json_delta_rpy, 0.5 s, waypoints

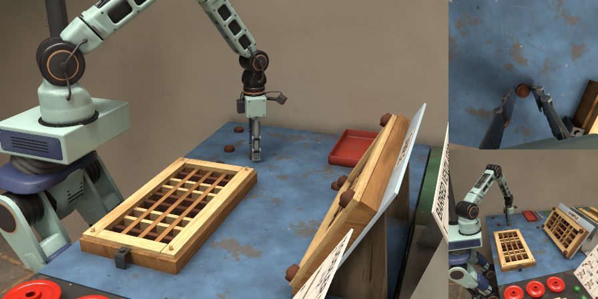R 374 402 25, 0 0 -100, 50 -86 0, 42. Base. Camera 941 -994 658, -40 83 -38, 91 42 -3

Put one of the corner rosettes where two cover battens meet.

{"arm": {"position": {"x": 0.0, "y": 0.8, "z": 0.1}, "grip": 0.00}}
